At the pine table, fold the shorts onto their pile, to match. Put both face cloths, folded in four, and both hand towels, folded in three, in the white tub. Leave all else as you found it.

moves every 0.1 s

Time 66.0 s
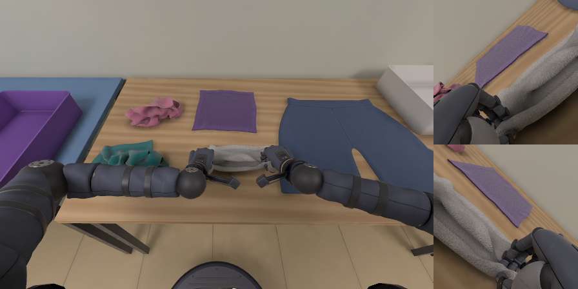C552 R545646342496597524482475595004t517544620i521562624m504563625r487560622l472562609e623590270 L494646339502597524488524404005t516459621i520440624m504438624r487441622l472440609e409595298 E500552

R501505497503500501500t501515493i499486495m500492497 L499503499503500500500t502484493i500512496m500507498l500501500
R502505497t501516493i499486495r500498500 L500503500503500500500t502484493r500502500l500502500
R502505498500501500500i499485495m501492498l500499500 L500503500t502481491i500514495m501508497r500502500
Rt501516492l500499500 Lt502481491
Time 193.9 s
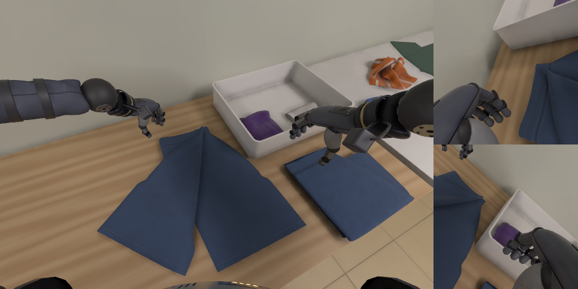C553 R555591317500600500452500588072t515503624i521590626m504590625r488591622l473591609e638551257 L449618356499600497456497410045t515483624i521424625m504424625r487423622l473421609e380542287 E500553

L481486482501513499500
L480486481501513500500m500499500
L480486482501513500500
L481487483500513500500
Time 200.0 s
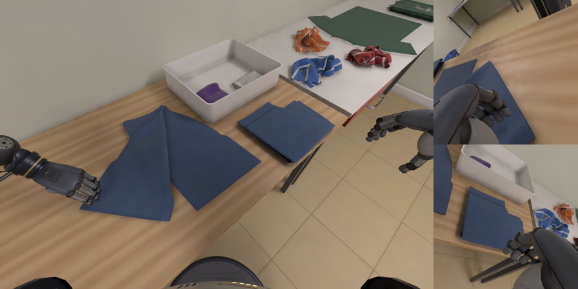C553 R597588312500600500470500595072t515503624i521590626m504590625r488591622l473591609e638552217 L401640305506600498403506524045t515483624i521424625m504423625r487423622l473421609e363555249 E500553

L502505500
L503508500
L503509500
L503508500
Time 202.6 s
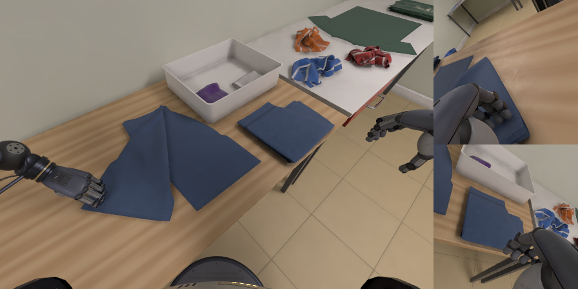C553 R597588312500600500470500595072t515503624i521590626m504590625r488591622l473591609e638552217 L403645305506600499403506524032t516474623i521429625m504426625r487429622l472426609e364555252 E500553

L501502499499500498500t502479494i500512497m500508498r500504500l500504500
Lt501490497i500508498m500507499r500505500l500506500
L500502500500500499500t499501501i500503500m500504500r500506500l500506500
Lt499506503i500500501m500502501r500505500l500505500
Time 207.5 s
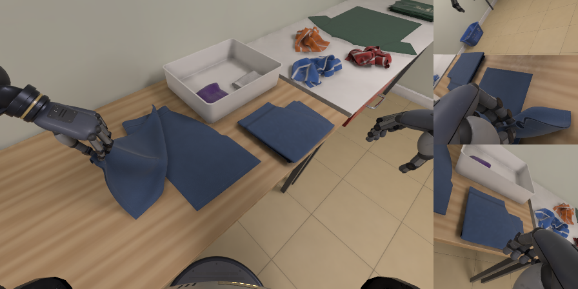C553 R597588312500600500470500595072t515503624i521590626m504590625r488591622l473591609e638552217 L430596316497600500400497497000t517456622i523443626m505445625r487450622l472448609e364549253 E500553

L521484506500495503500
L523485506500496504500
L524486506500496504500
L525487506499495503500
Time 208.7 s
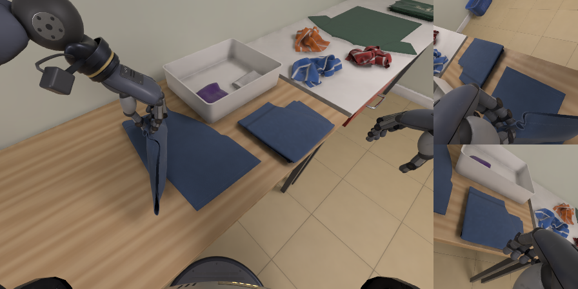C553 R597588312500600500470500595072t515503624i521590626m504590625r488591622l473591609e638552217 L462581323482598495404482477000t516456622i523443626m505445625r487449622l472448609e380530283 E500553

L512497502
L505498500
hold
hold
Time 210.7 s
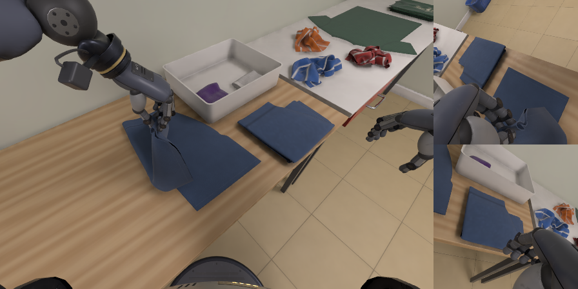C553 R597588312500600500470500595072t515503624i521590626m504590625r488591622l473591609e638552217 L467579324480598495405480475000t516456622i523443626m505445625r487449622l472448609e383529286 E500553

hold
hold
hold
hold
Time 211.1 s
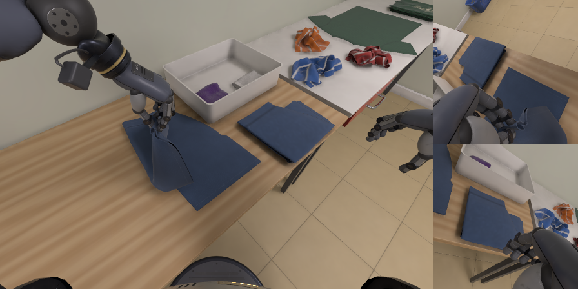C553 R597588312500600500470500595072t515503624i521590626m504590625r488591622l473591609e638552217 L467579324480598495405480475000t516456622i523443626m505445625r487449622l472448609e383529286 E500553

hold
hold
hold
hold
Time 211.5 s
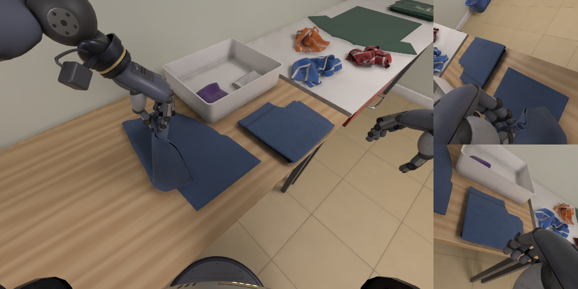C553 R597588312500600500470500595072t515503624i521590626m504590625r488591622l473591609e638552217 L467579324480598495405480475000t516456622i523443626m505445625r487449622l472448609e383529286 E500553

hold
hold
hold
hold
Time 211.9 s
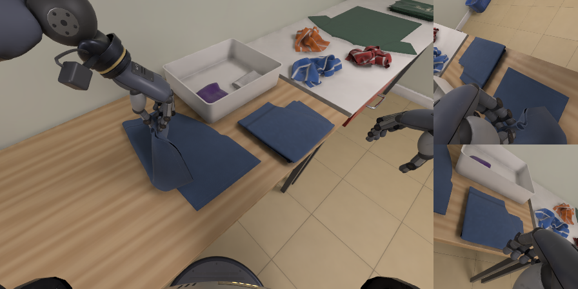C553 R597588312500600500470500595072t515503624i521590626m504590625r488591622l473591609e638552217 L467579324480598495405480475000t516456622i523443626m505445625r487449622l472448609e383529286 E500553

hold
hold
hold
hold
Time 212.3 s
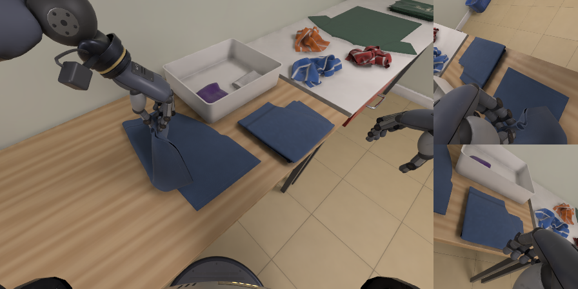C553 R597588312500600500470500595072t515503624i521590626m504590625r488591622l473591609e638552217 L467579324480598495405480475000t516456622i523443626m505445625r487449622l472448609e383529286 E500553

hold
hold
hold
hold
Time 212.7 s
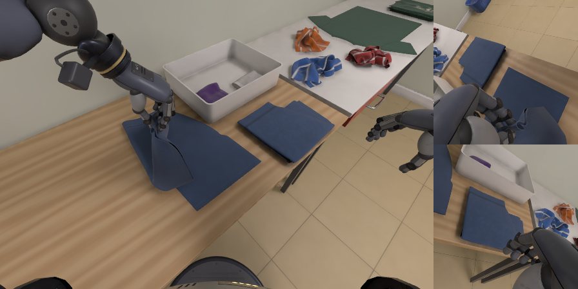C553 R597588312500600500470500595072t515503624i521590626m504590625r488591622l473591609e638552217 L467579324480598495405480475000t516456622i523443626m505445625r487449622l472448609e383529286 E500553

hold
hold
hold
hold
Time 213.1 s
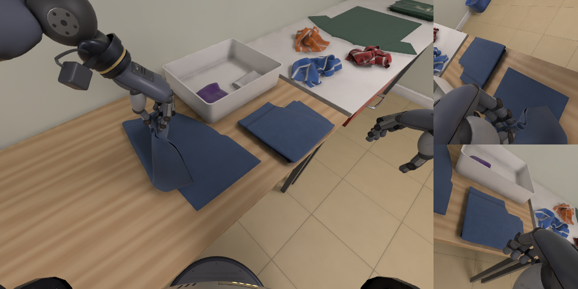C553 R597588312500600500470500595072t515503624i521590626m504590625r488591622l473591609e638552217 L467579324480598495405480475000t516456622i523443626m505445625r487449622l472448609e383529286 E500553

hold
hold
hold
L509500503500499501500e509492507
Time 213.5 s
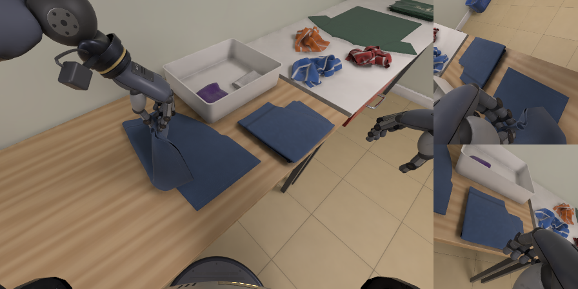C553 R597588312500600500470500595072t515503624i521590626m504590625r488591622l473591609e638552217 L467579324480598495405480475000t516456622i523443626m505445625r487449622l472448609e383529286 E500553

L519501506499498502500
L528504509499497504500
L534506511499496504500
L536508512499496504500
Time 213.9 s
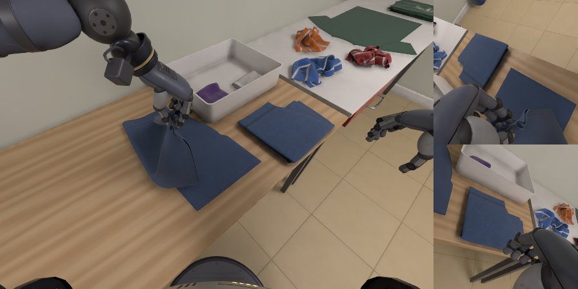C553 R597588312500600500470500595072t515503624i521590626m504590625r488591622l473591609e638552217 L477581328476597493407475472000t516456622i523443626m505445625r487449622l472448609e393524295 E500553

L535509512499496504500e539490525
L534510511499496504500e540491522
L534511510499496504500e540494520
L533513510498495505500
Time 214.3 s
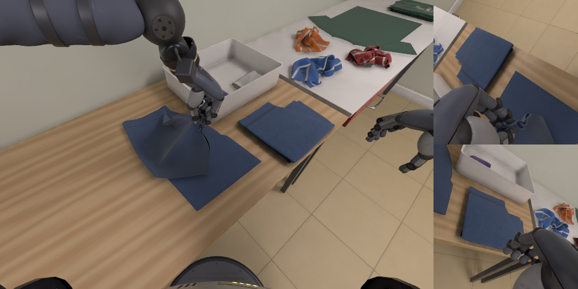C553 R597588312500600500470500595072t515503624i521590626m504590625r488591622l473591609e638552217 L492585332470595489411468467000t516456622i523443626m505445625r487449622l472448609e411521305 E500553

L532515511498495505500
L530518510498495505500
L529520510498494505500
L529523509498494505500
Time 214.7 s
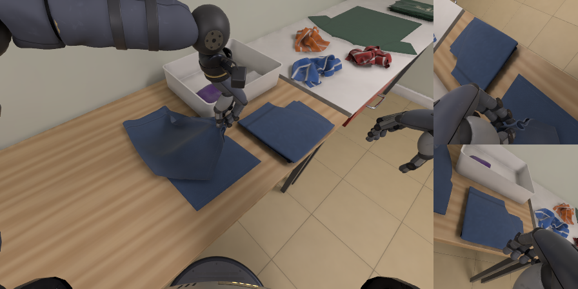C553 R597588312500600500470500595072t515503624i521590626m504590625r488591622l473591609e638552217 L505593337464591482417460461000t516456622i523443626m505445625r487449622l472448609e428523312 E500553

L528523509499495505500e540508509
L522520507499496504500
L515514505499497502500
L506507502500498501500
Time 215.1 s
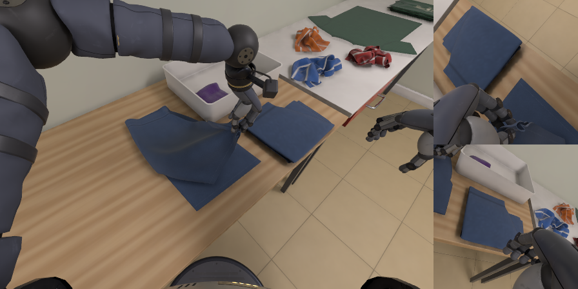C553 R597588312500600500470500595072t515503624i521590626m504590625r488591622l473591609e637552217 L515602340460589477422454457000t516456622i523443626m505445625r487449622l472448609e442528315 E500553

hold
hold
hold
L501500500
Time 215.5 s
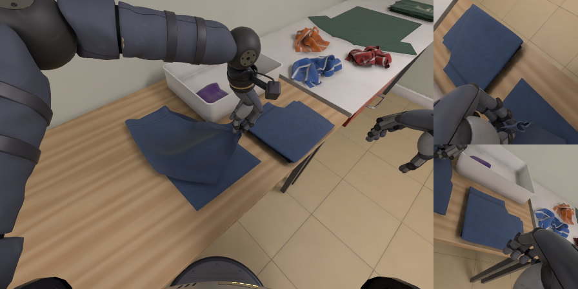C553 R597588312500600500470500595072t515503624i521590626m504590625r488591622l473591609e638552217 L515602340460589477423454456000t516456622i523443626m505445625r487449622l472448609e443528316 E500553

hold
hold
hold
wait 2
L504506500499499501500
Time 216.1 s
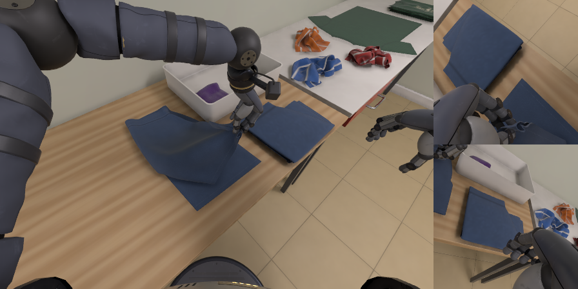C553 R597588312500600500470500595072t515503624i521590626m504590625r488591622l473591609e638552217 L515602340460589477423454456000t516456622i523443626m505445625r487449622l472448609e443528316 E500553

L509514501498498502500
L514522502498497504500
L516527503498496505500
L516530502497495505500e524533505
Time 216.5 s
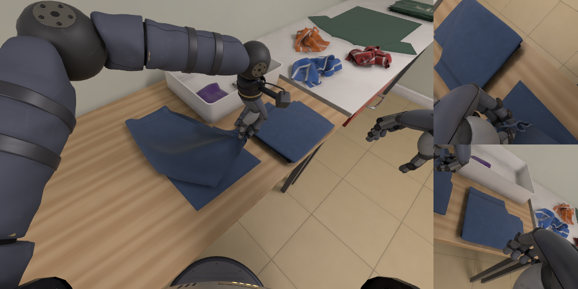C553 R597588312500600500470500595072t515503624i521590626m504590625r488591622l473591609e638552217 L520609340457586474426449455000t516456622i523444626m505445625r487449622l472448609e452534317 E500553

L515531503497495504500e520540504
L513532503497496504500e519542501
L512531503498497504500e520540499
L511531503498497504500e521539496
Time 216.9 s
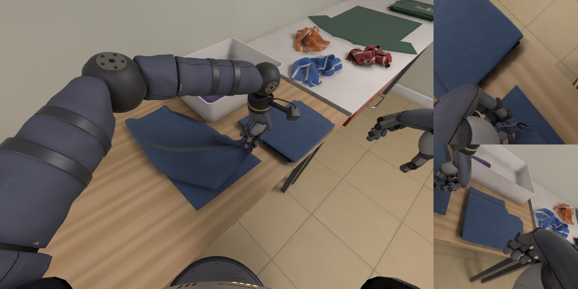C553 R597588312500600500470500595072t515503624i521590626m504590625r488591622l473591609e638552217 L526624341453581466434442453000t516456622i523444626m505445625r487449622l472448609e461551318 E500553

L511530504498497504500e521538492
L508526503498498503500e517531491
L505518502499499502500e513522493
L502508501
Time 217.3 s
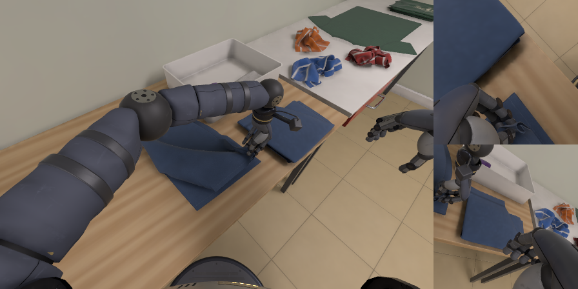C553 R597588312500600500470500595072t515503624i521590626m504590625r488591622l473591609e638552217 L530635343450578462438437453000t516456622i523444626m505445625r487450622l472448609e469565315 E500553

hold
hold
hold
hold
L500500500
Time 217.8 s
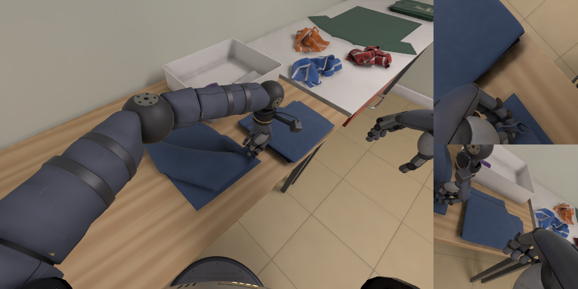C553 R597588312500600500470500595072t515503624i521590626m504590625r488591622l473591609e638552217 L530636343450578462438437453000t516456622i523444626m505445625r487450622l472448609e469566315 E500553

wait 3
L501503501
L501507502499499500500
L502510503499499501500e509513494
L502512504
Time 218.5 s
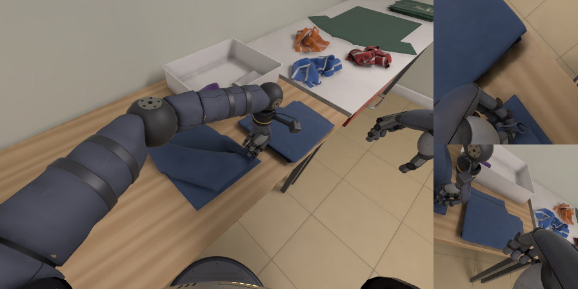C553 R597588312500600500470500595072t515503624i521590626m504590625r488591622l473591609e638552217 L530638344450577461439437453000t516456622i523444626m505445625r487450622l472448609e471569313 E500553

L502511503499500501500
L501507502t503476488
L501503501t502485493i497511495m500503498r500496500l500496500
Lt500502500i498500499m499496500r500493500l500490500
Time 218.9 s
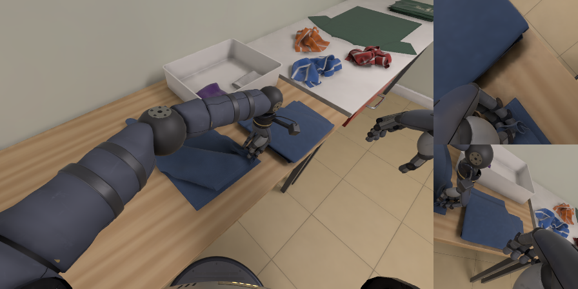C553 R597588312500600500470500595072t515503624i521590626m504590625r488591622l473591609e638552217 L531642344449576460440435453000t515456622i522443626m505445625r487449622l472447609e475571311 E500553

Lt500514502i499492500m499490501r500489500l500487500
Lt500517502i500492500m500490501r501492499l500493500
Lt500515502i500492500r500492500l500493500
Lt500506501i500497500m500498500
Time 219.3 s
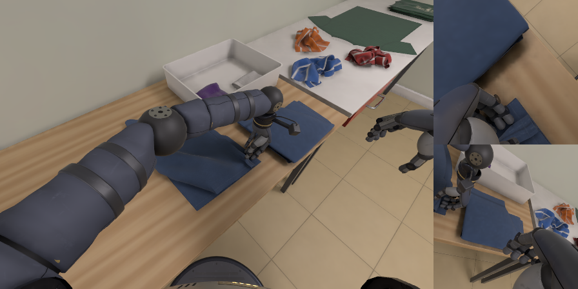C553 R597588312500600500470500595072t515503624i521590626m504590625r488591622l473591609e638552217 L531642344449576460440436453022t515472624i521435625m504435625r488438621l472435610e475571311 E500553

Lt500501500r500496500
Lt500498500
hold
Lt500499500
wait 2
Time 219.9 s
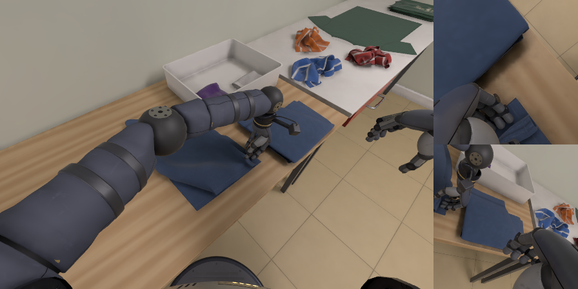C553 R597588312500600500470500595072t515503624i521590626m504590625r488591622l473591609e638552217 L531642344449577460440436453023t515472624i521434625m504434625r488434621l472432610e475571311 E500553

L500500501502500497500
L501501502505500494500e482504506
L502500503507500491500
L503500503509500489500
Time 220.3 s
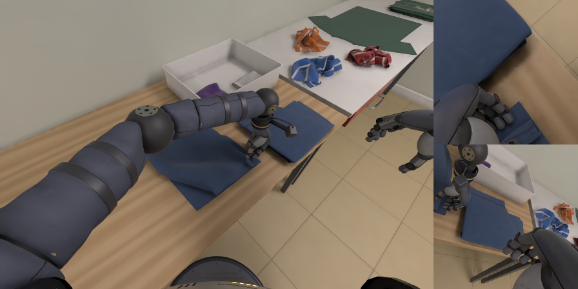C553 R597588312500600500470500595072t515503624i521590626m504590625r488591622l473591609e638552217 L532642346457584467434446448023t515472624i521434625m504434625r488434621l472432610e468572313 E500553

L504500504510500488500
L504500505510500488500
L506499505509500487500e475509502
L507498506509500487500e477514499
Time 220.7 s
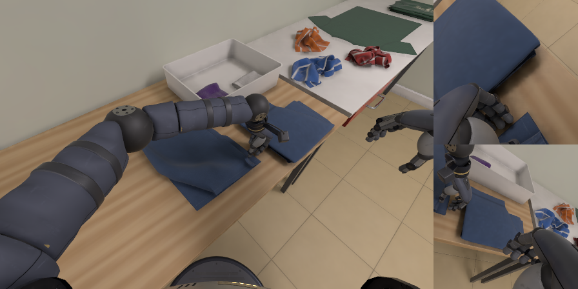C553 R597588312500600500470500595072t515503624i521590626m504590625r488591622l473591609e638552217 L535642348474594480425467442023t515472624i521434625m504434625r488434621l472432610e457574316 E500553

L507498508510500488500e481513498
L507497508510500488500t500501500i500499500m500499500r500499500l500499500e484509499
L505496506508499490500
L503493504505497493500t500503500i500497500m500497500r500497500l500497500
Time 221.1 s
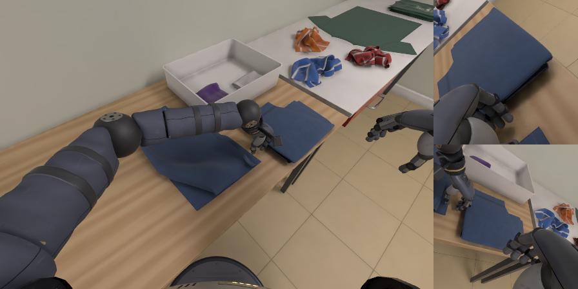C553 R597588312500600500470500595072t515503624i521590626m504590625r488591622l473591609e638552217 L538641352490599492423487438025t515472624i521433625m504433625r488433621l472431610e449579315 E500553

L501487503503495496500t500503500
L499479502501494498500t500504500i500497500m500497500r500497500l500496500
L499471502500494500500t500504500i500497500m500497500r500497500
L499467501500494500500i500497500m500497500r500497500l500497500
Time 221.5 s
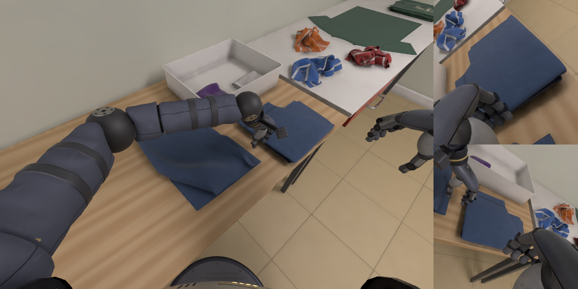C553 R597588312500600500470500595072t515503624i521590626m504590625r488591622l473591609e638552217 L538631353493600493428490431033t515477624i521429625m504430625r488429621l472427610e447576316 E500553

L500471500500495500500t500502500
L500479500500496501500e500486503
L500489500m500499500
L500497500
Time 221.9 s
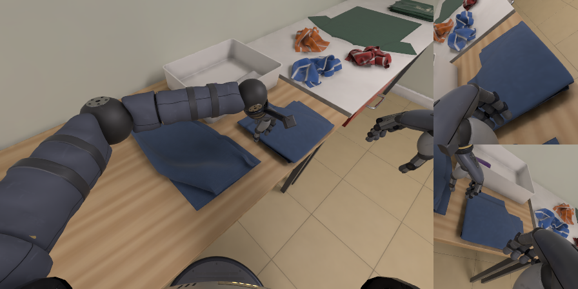C553 R597588312500600500470500595072t515503624i521590626m504590625r488591622l473591609e638552217 L538624353493599493431490428036t515478624i521428625m504428625r488428621l472426610e447570317 E500553

hold
hold
R497500504500499500500 L492495498500496499500t500502500i500499500m500499500r500499500l500498500
R494501510500498500500 L483489495501492499500t500503500i500497500m500497500r500497500l500497500
R489501516500496500500 L473484492501489499500
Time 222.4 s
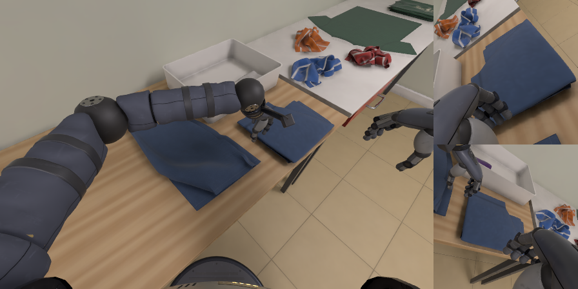C553 R595589314500600500469500595072t515503624i521590626m504590625r488591622l473591609e638552220 L535621352494600493435491424039t514480624i521427625m504426625r488426621l472424610e443570318 E500553

R485502519500495500500 L467482490501486499500t501503500i500496500m500497500r500496500l500497500
R482502521500495500500 L464482490501484499500t501503500m500498500
R481503521500496500500 L465483490501484499500t500504500i500497500m500497500r500497500l500497500e470491497
R480503522500496500500 L466486491501485499500t500503500i500498500r500498500l500497500e471492496
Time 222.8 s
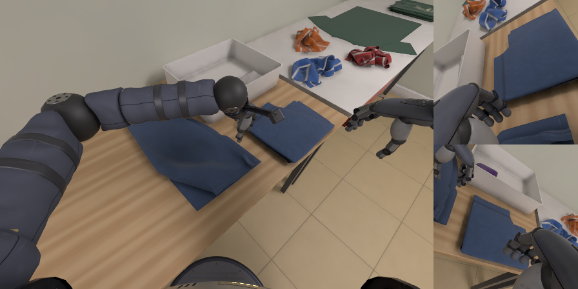C553 R589590322500600500462500593072t515503624i521590626m504590625r488591622l473591609e640552233 L521614348497600494454494412046t515483624i521423625m504423625r488422621l472421610e430567317 E500553

R478504522500495500500 L465490491501485500500t500503500i500497500m500497500r500497500l500496500e474495495
R476504523500495500500 L465495491500485500500e475497494
R474504524500495500500 L465498492501486500500t500503500i500497500m500497500r500497500l500497500
R470505525500494500500 L465500492501486500500
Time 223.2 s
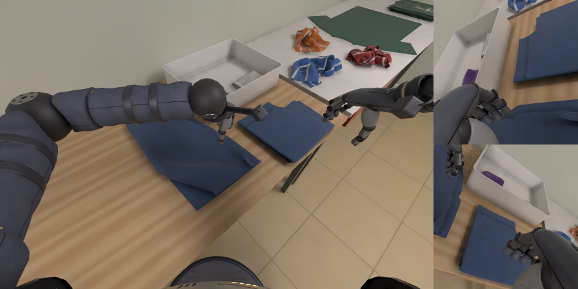C553 R578591333500600499455501590072t515503624i521590626m504590625r488591622l473591609e639552249 L505611344499600496474496403052t515486624i521420625m504420625r488419621l472416610e418566314 E500553

R466506525501494500500 L464501492501487500500t500503500i500497500m500497500r500497500l501498500
R462507525501494500500 L464501493500487500500
R459508525500494500500 L464501493500487501500t500503500i500497500m500497500r500497500l500498500
R457508525500494500500e480500546 L464500493501487501500e476498488
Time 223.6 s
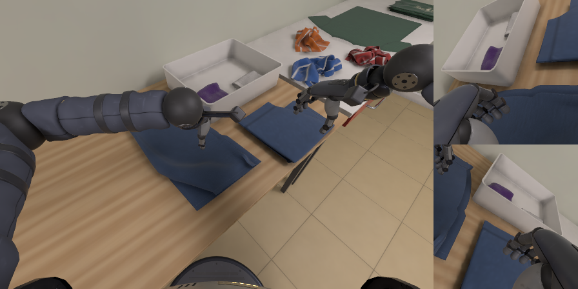C553 R562594344500600499447500585072t515503624i521590626m504590625r488591622l473591609e634553269 L490611341500600497494497400058t515489624i521417625m504417625r488416621l473414610e408567309 E500553

R456509525500494500500 L465500494501487500500t500503500i500497500m500497500r500497500l500497500e476497487
R455508524501494500500 L467500495501487500500
R455510522501494500500 L469500495501487501500t500503500i500497500m500497500r500497500l500498499
R457511520501495500500 L472500496501487501500
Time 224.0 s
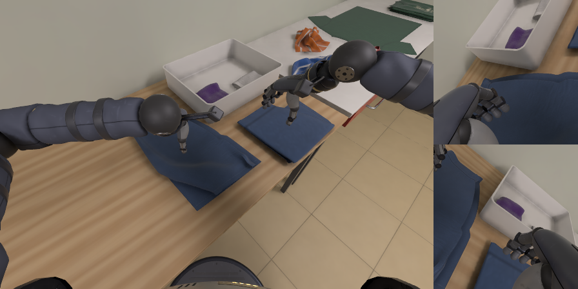C553 R545598353500600499441501580072t515503624i521590626m504590625r488591622l473591609e622554288 L477611339501600499512499401063t515492624i521414625m504414625r488414621l472411609e398566304 E500553

R458511519501495501500 L474501497501488500500t500502500r500498500l500498500
R459512517501495501500e469504530 L476502498501489500500l501501501
R459513516501496500500 L478504499500490500500t500502500i500499500m500499500r500499500l501501501
R459515515501497500500 L480507499500490500500l500499500
